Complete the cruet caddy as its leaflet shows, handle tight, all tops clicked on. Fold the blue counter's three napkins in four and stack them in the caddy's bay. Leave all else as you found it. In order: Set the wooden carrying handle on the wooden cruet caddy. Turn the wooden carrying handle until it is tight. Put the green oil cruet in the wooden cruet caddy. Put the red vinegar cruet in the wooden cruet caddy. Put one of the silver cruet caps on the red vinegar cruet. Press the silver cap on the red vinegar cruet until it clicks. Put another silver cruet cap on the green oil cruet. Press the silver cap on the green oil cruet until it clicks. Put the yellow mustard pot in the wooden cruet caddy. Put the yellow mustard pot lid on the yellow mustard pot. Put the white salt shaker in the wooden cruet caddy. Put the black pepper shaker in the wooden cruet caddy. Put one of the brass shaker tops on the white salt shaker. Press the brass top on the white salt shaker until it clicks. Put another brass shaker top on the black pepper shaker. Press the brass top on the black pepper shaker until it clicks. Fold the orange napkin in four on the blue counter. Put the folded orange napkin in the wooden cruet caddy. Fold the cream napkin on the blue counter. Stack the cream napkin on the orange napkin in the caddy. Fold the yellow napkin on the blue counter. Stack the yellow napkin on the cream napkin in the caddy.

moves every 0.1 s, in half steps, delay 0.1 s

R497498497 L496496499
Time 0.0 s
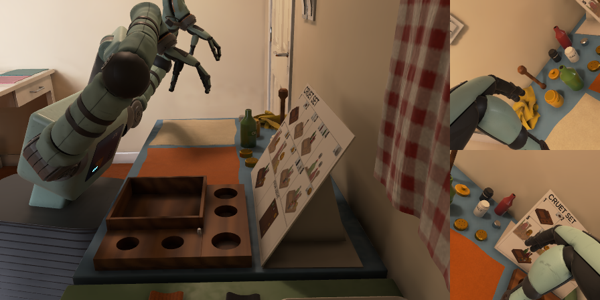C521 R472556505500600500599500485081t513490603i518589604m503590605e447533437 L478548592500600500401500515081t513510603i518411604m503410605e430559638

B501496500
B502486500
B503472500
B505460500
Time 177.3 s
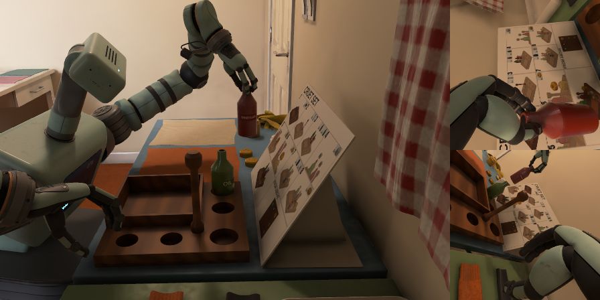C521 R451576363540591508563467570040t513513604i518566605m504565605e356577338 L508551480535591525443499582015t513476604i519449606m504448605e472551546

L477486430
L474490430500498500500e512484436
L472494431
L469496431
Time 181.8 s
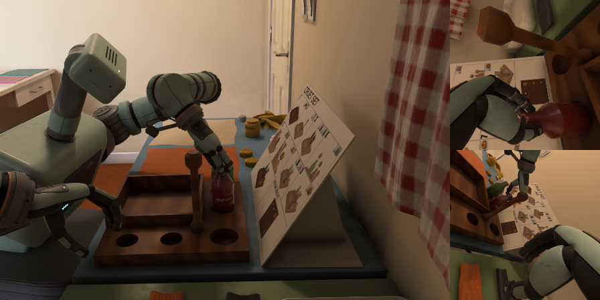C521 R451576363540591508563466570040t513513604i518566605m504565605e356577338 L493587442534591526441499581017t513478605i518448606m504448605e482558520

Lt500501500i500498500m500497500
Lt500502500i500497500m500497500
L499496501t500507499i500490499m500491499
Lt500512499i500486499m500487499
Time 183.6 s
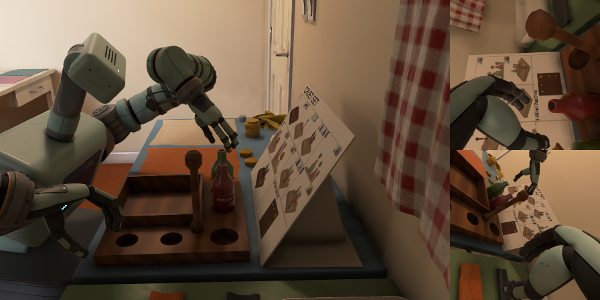C521 R451576363540591508563466570040t513513604i518566605m504565605e356577338 L494572452529592526432501574050t513492605i518429605m504429605e476549531

L511490595489470506500
L510492596489470509500
L510492596489470509500e471510575
L510492596490468507500e470514571
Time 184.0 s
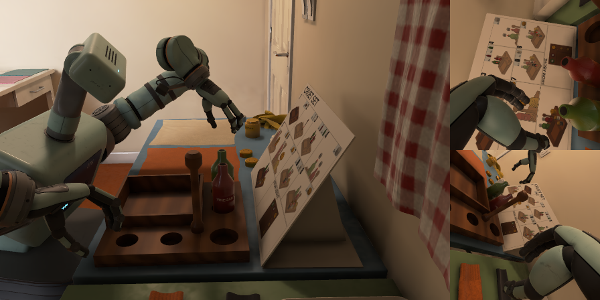C521 R451576363540591508563466570040t513513604i518566605m504565605e356577338 L496570472518596522417503556050t513492605i518429605m504429605e470550550

L512494596490468507500e464514568
L520498595490470507500
L528504592490472507500
L536510586489474506500
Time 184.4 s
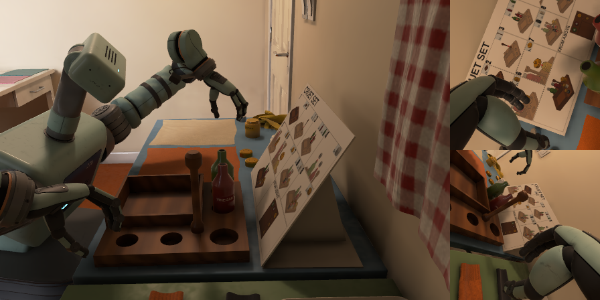C521 R451576363540591508563466570040t513513604i518566605m504565605e356577338 L500570493508598517407502536050t513492605i518429605m504429605e461553565

L548520577489476506500
L557528567490480504500
L566534553490484502500
L570540543490488502500
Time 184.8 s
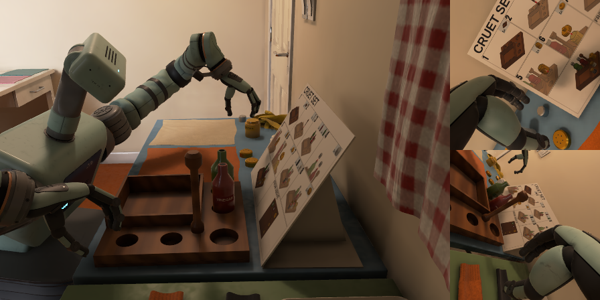C521 R451576363540591508563466570040t513513604i518566605m504565605e356577338 L511576509502600509402500519050t513492605i518429605m504429605e456560572

L570542535490490502500
L567544529492492500500
L558550518496494499500
L550552506496496499500
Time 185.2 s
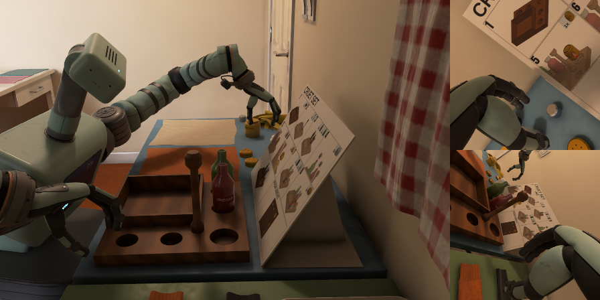C521 R451576363540591508563466570040t513513604i518566605m504565605e356577338 L526586516499600502401499512050t513492605i518429605m504429605e458565573

L540552497
L530550490499498499500
L524544487
L518538487
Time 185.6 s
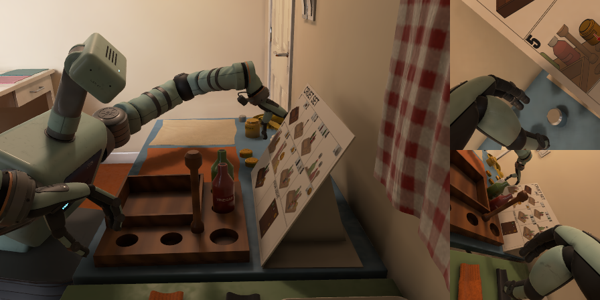C521 R451576363540591508563467570040t513513604i518566605m504565605e356577338 L535598515499600500400499510050t513492605i518429605m504429605e462570571

L511526491
L507516496
L503506497
hold
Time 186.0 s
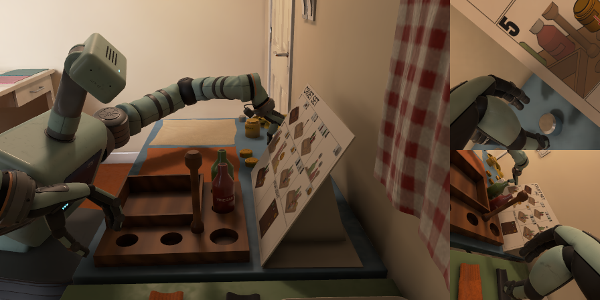C521 R451576363540591508563466570040t513513604i518566605m504565605e356577338 L538604514500600500400500510050t513492605i518429605m504429605e464572570

hold
hold
hold
L499506501
L497516500
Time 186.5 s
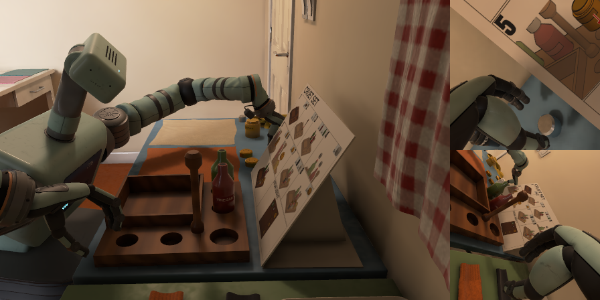C521 R451576363540591508563466570040t513513604i518566605m504565605e356577338 L538605513500600500400500510050t513492605i518429605m504429605e464573570

L497522500
L497526500
L499526501
L499524501
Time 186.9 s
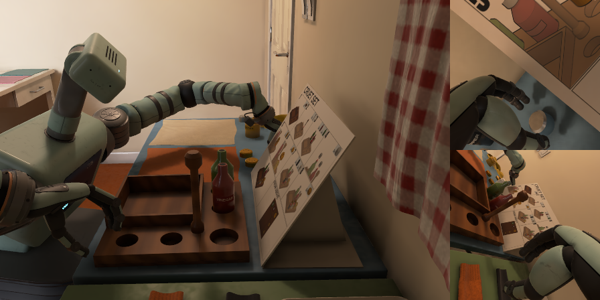C521 R451576363540591508563466570040t513513604i518566605m504565605e356577338 L538611513500600500400500510050t513492605i518429605m504429605e464575570

L497518500
L497514500
hold
hold
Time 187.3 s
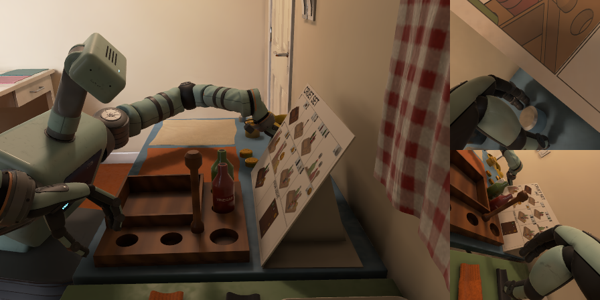C521 R451576363540591508563466570040t513513604i518566605m504565605e356577338 L538614513500600500400500510050t513492605i518429605m504429605e464576571

hold
Lt500496500i500506500m500505500
hold
Lt500496500m500505500
Lt500496500i500505500m500505500
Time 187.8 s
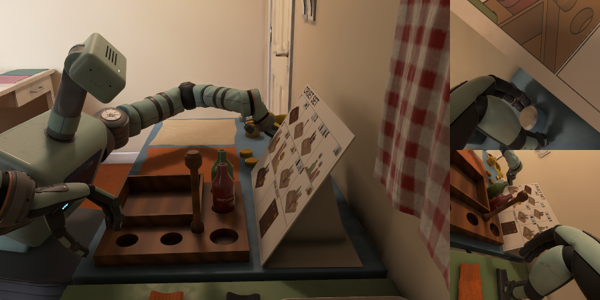C521 R451576363540591508563466570040t513513604i518566605m504565605e356577338 L538614513500600500400500510042t513489605i518435605m504434605e464576571

Lt500496500i500505500m500505500
Lt500496500m500505500
Lt500496500i500504500m500505500
Lt500495500i500504500m500505500
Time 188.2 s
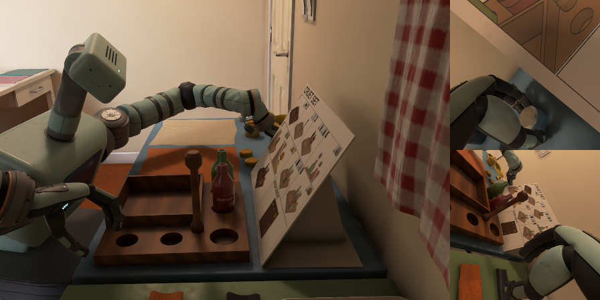C521 R451576363540591508563466570040t513513604i518566605m504565605e356577338 L538614513500600500400500510033t513485605i518440605m504440605e464576571

Lt500495499i500504500m500505500
Lt500494500i500504500m500505500
Lt500499500i499500500m500501500
Lt500493499i500503499m500502499
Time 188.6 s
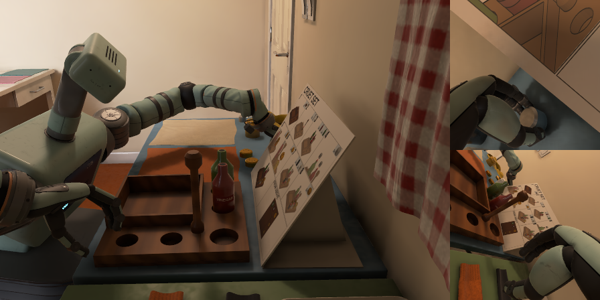C521 R451576363540591508563466570040t513513604i518566605m504565605e356577338 L538614513500600500400500510027t513482605i518443605m504443606e464576571

Lt501486496i500507498m500503498
Lt501482495i500510497m500505498
hold
Li499511497m500507498
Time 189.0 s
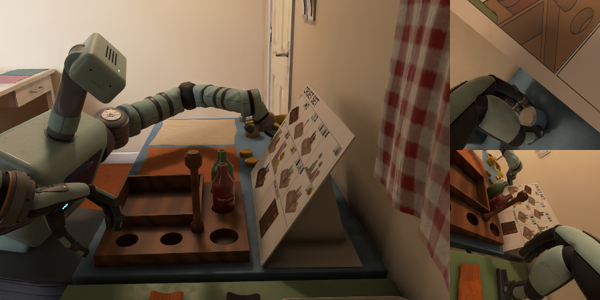C521 R451576363540591508563466570040t513513604i518566605m504565605e356577338 L538614513500600500400500510024t513479604i518443605m503443605e464576571

Lt501490498i499508499m500506499
hold
hold
Lt500488497i500507498
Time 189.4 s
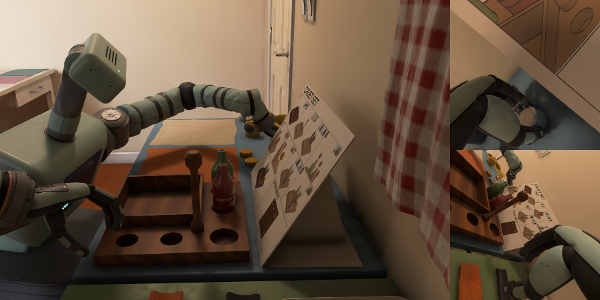C521 R451576363540591508563466570040t513513604i518566605m504565605e356577338 L538614513500600500400500510025t513480605i518443606m503444606e464576571

hold
L499498499
hold
hold
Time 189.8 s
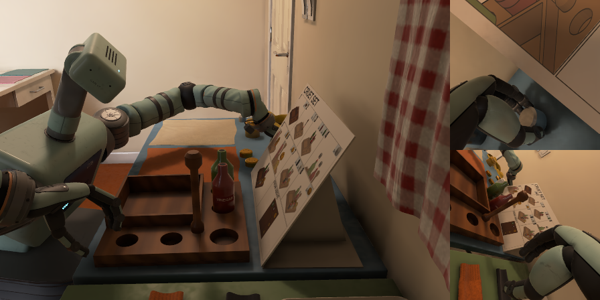C521 R451576363540591508563466570040t513513604i518566605m504565605e356577338 L538614513500600500400500510024t513480604i518444605m503444606e464576571

hold
L496486501
L494472503
L493454504
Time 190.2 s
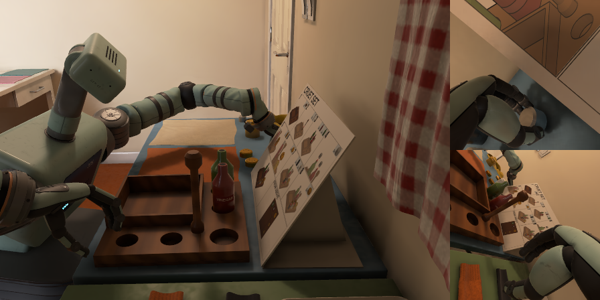C521 R451576363540591508563467570040t513513604i518566605m504565605e356577338 L538612513500600500400500510024t513480604i518444605m503444606e464575571

L490438504
L482422504
L470416505e490464502
L455420503
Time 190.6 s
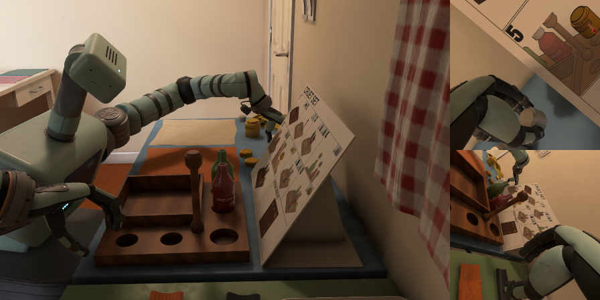C521 R451576363540591508563467570040t513513604i518566605m504565605e356577338 L534596514500600500400500510024t513480604i518444605m503444606e462569571

L441426501i499507498m501505498
L431434497t501486497i499508498
L426440492t501484496i499509497m500506497
L426444481500504500500t501483496i500510497
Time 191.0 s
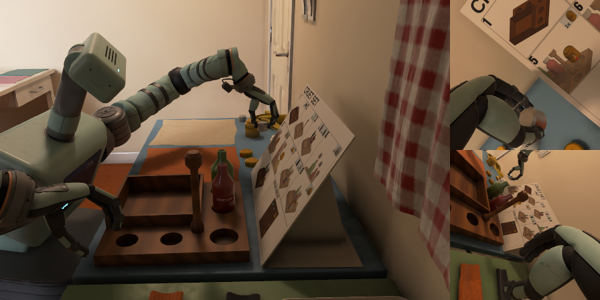C521 R451576363540591508563466570040t513513604i518566605m504565605e356577338 L519582513500600500400500510024t513480604i518444605m504444605e456562574

L429448467499506501500
L437456450500508503500
L447464434501512501500
L459476421500516500500
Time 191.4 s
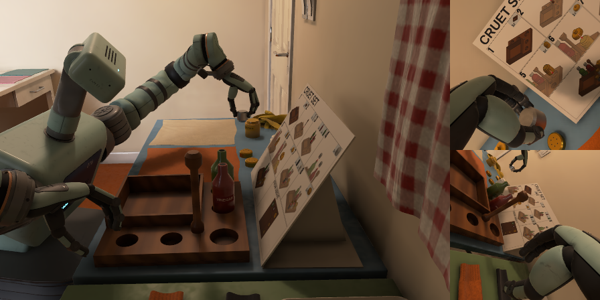C521 R451576363540591508563467570040t513513604i518566605m504565605e356577338 L506573502500600501401500516024t513480605i518444605m503444605e457557571

L468484413499516501500
L472488411499516501500
L475490411499518501500
L478492411500516500500
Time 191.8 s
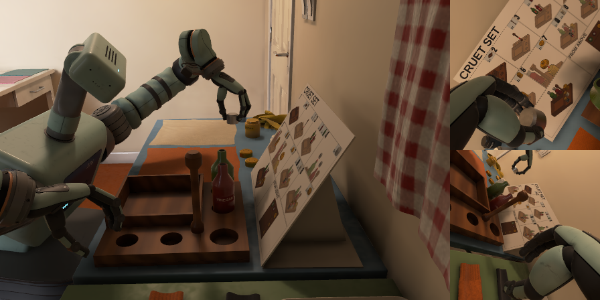C521 R451576363540591508563467570040t513513604i518566605m504565605e356577338 L500570483500600500404500529024t513480605i518444605m503444605e466553558

L478492411499516499500
L478494411497514500500
L481498411497510500500
L485502412499508499500
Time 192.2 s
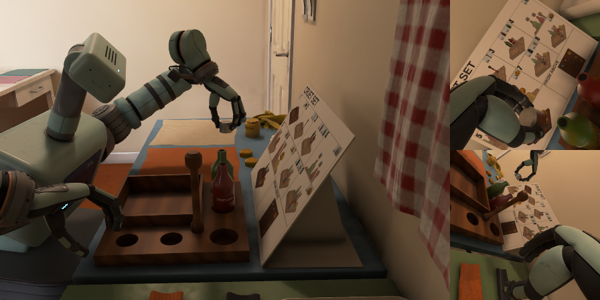C521 R451576363540591508563467570040t513513604i518566605m504565605e356577338 L496570462500600500408500538024t513480605i518444605m503444605e473549542

L489504417
L491510427
L492514439
L495522462
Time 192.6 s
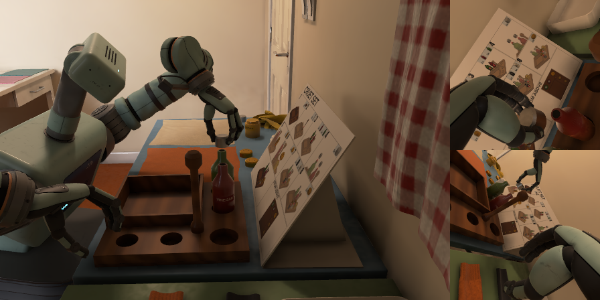C521 R451576363540591508563466570040t513513604i518566605m504565605e356577338 L494572445500600501408500540024t513480605i518444605m503444605e476547527

L497528483
L497526497
L499518501
hold
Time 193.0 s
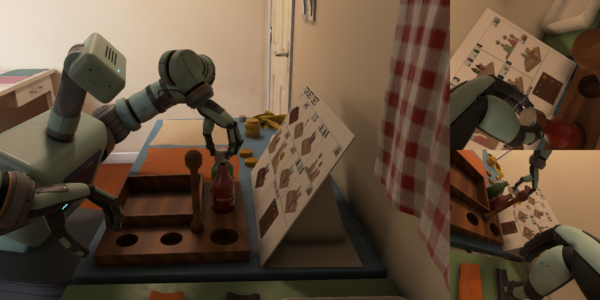C521 R451576363540591508563467570040t513513604i518566605m504565605e356577338 L494578442500600500408500540024t513480605i518444605m503444605e477550525

hold
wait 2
L499498504
hold
L499496504
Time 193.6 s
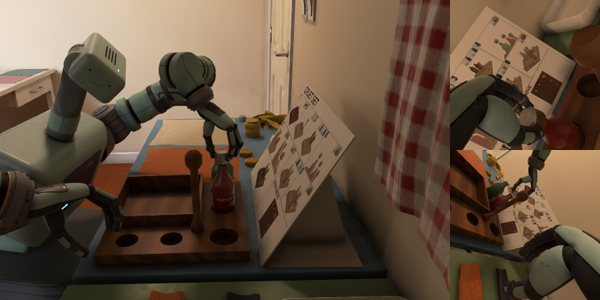C521 R451576363540591508563466570040t513513604i518566605m504565605e356577338 L494579442500600500408500540024t513480605i518444605m503444605e478550525

hold
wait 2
L499502504
L499506504
L500508503
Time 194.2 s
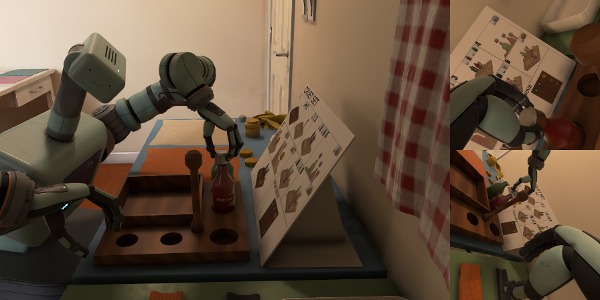C521 R451576363540591508563466570040t513513604i518566605m504565605e356577338 L494579443500600500408500540024t513480605i518444605m503444605e478550526

L499508501
L496508501
L497506503
hold
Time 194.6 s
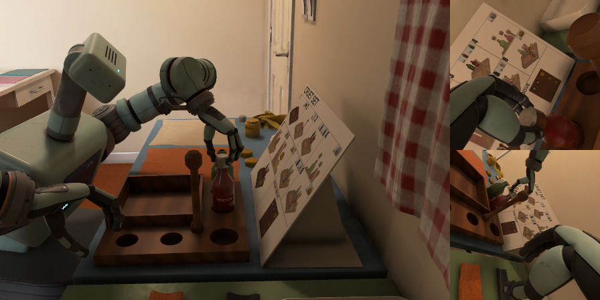C521 R451576363540591508563466570040t513513604i518566605m504565605e356577338 L494582443500600500408500540024t512480605i518444605m503444605e478552526

hold
hold
L497502503
L497506503
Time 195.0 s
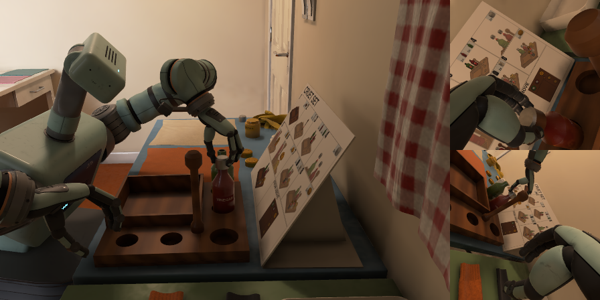C521 R451576363540591508563466570040t513513604i518566605m504565605e356577338 L494583443500600500408500540024t512480605i518444605m503444605e478552526

L499508501
L499506501
L497502503
L497502503
hold
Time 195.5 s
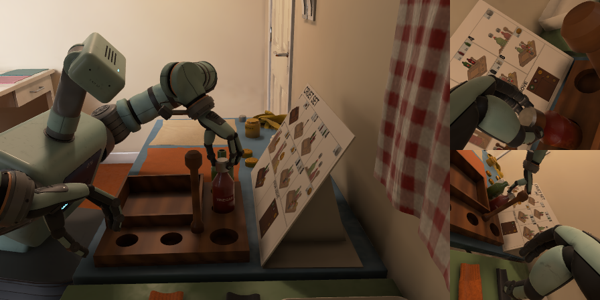C521 R451576363540591508563466570040t513513604i518566605m504565605e356577338 L494584443501600500408501540024t512480605i518444605m503444605e479552526

hold
L497498503t501492498i499505498m501503499
L497496503t501500500i500501500m500501500
Lt500501500i500499500m500499500
Lt500501500i500498500m500498500
Lt500502500i500498500m500498500
Lt500503500i500497500m500497500
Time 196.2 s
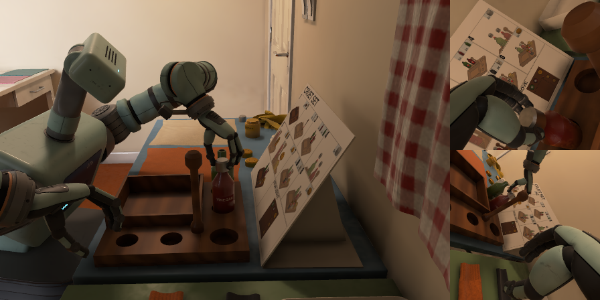C521 R451576363540591508563466570040t513513604i518566605m504565605e356577338 L494584443500600500408500540028t513482605i518441605m503441605e479552526

Lt500507500i500491500m500491500
Lt500508500i500491500m500491500
Lt500506500
Lt500503500
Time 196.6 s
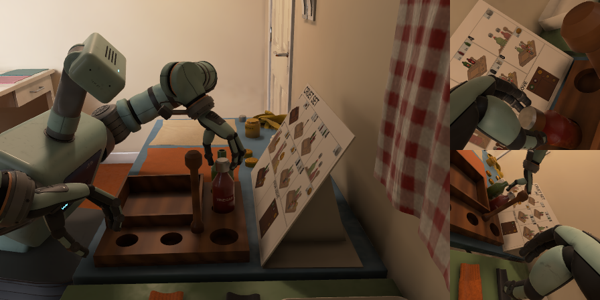C521 R451576363540591508563466570040t513513604i518566605m504565605e356577338 L494584443500600500408500540044t512489605i518433605m503433605e479552526

hold
L499496501i499499500
L499488501
L497480503
L497474503
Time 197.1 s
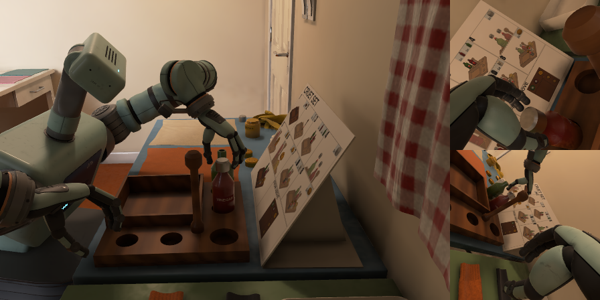C521 R451576363540591508563466570040t513513604i518566605m504565605e356577338 L494582443500600500408500540046t512490605i517431605m503432605e478551526

L499472501
L497478503
L494484506
L496490504
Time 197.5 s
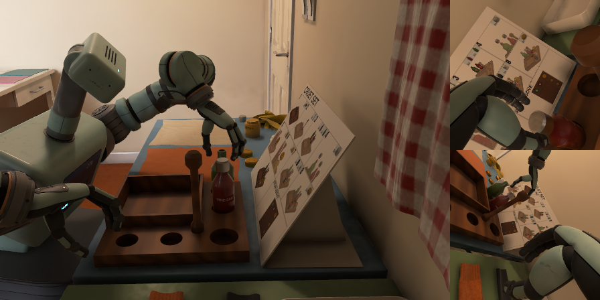C521 R451576363540591508563466570040t513513604i518566605m504565605e356577338 L494578443500600500408500540046t512490605i517431605m503432605e477549526

hold
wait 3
Lt500495500i500505500m500505500
hold
Lt500495500i500505500
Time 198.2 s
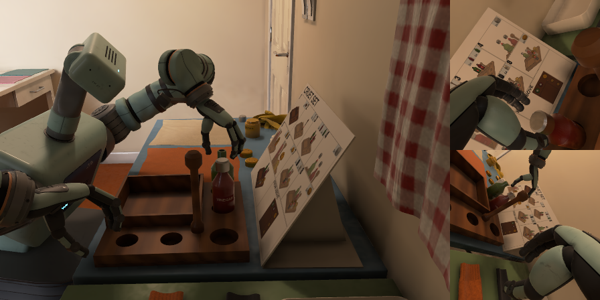C521 R451576363540591508563466570040t513513604i518566605m504565605e356577338 L494577443500600500408500540043t513489605i517433605m503434605e477549526

Lt500495500i500505500m500505500
Lt500495500i500505500m500505500
hold
Lt500495500i500504500m500505500
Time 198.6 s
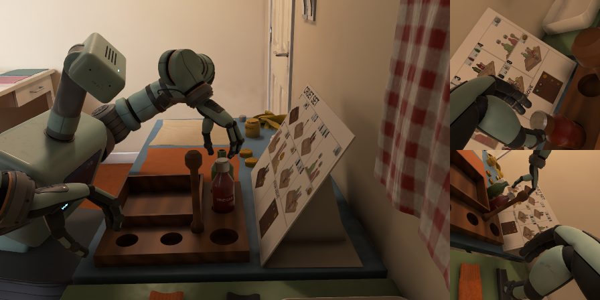C521 R451576363540591508563466570040t513513604i518566605m504565605e356577338 L494577443500600500408500540031t513483605i517440605m503440605e477549526

Lt500495500i500504500m500505500
Lt500495500i500504500
Lt500495500i500504500m500505500
Lt500495500i500504500m500505500
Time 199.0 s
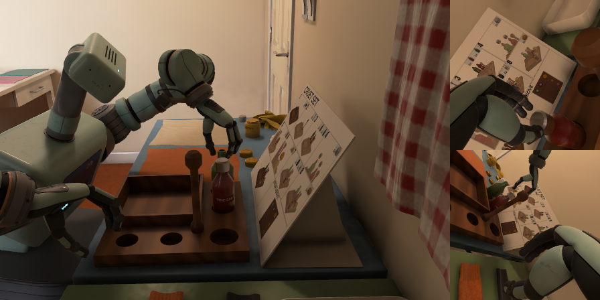C521 R451576363540591508563466570040t513513604i518566605m504565605e356577338 L494577443500600500408500540021t513478605i517444605m503445605e477549526

Lt500495500i500504500
Lt500495500i500505500m500505500
Lt500494500i500505500m500505500
Li500505500
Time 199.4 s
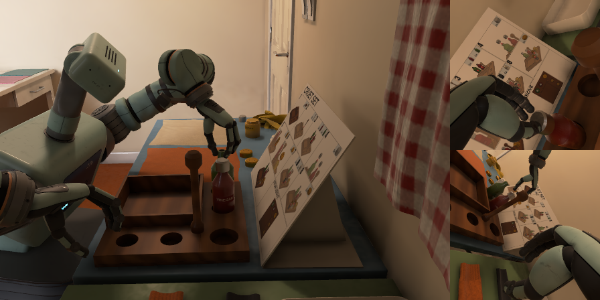C521 R451576363540591508563466570040t513513604i518566605m504565605e356577338 L494577443500600500408500540010t513472605i517449605m503451605e477549526

Lt500496499i500502500m500501500
Lt501491497i500505498m501503499
Lt500499500i500501500m501500500
hold
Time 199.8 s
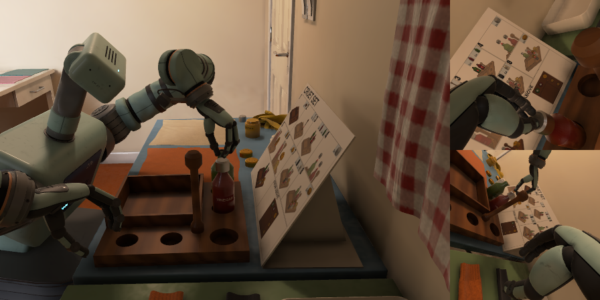C521 R451576363540591508563466570040t513513604i518566605m504565605e356577338 L494577443500600500408500540000t513465603i517454604m504454605e477549526

hold
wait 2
L497500503
L497504503
L497506503
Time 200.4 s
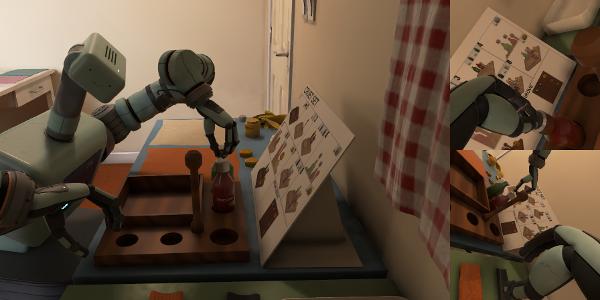C521 R451576363540591508563466570040t513513604i518566605m504565605e356577338 L494578443500600500408500540002t513468605i517453605m504453605e477549526

L499506501e508516497
L499506501
L497504503
L499508504
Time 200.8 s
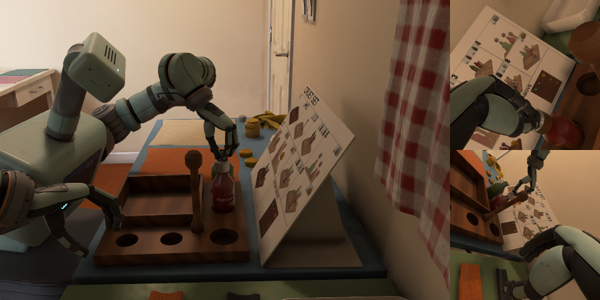C521 R451576363540591508563466570040t513513604i518566605m504565605e356577338 L494579443501600500408501540002t513468605i517453605m504453605e478551526

L500510503i501500500
L500512503
Lm499500500
hold
